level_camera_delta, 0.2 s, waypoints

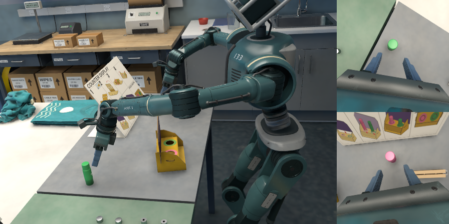R -94 669 1561, -43 90 2, 5 1 100, 59. L -329 674 1039, -41 91 -3, -7 0 100, 59. Base. Camera 781, -4 44 90, 100 9 0

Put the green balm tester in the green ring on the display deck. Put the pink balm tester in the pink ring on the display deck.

R498502500500500500500 L498501499 B500500500
